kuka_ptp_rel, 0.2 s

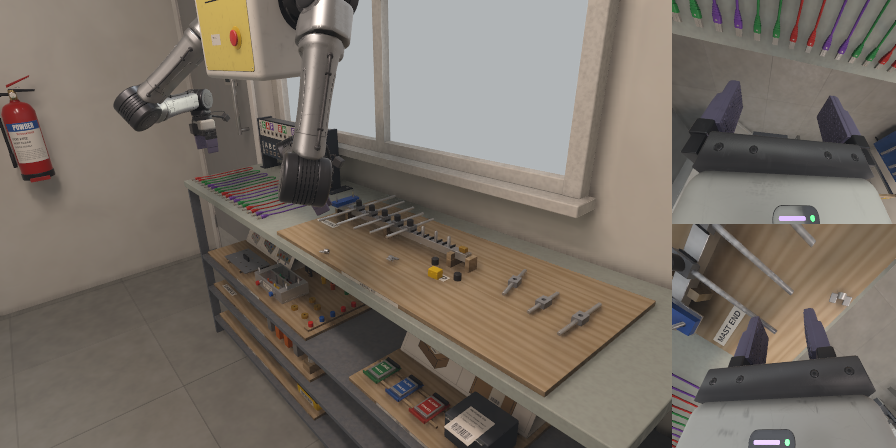R joints -25 16 -61 119 -37 -102 99, 94 -79 908, 25 -33 -91, -68 -73 8, 46. L joints -51 17 54 117 48 -91 -33, 39 569 991, 0 0 -100, 0 -100 0, 94. Torso joints 558. Base. Camera -567 -1048 1337, 54 75 -38, 79 -61 -6

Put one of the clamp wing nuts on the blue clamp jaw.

R: PTP_REL {A1 -7.15, A2 0.14, A3 2.49, A4 -2.99, A5 -8.97, A6 2.35, A7 11.29}
L: PTP_REL {A1 -0.07, A2 0.01, A3 0.10, A4 0.02, A5 0.07, A6 -0.04, A7 -0.04}
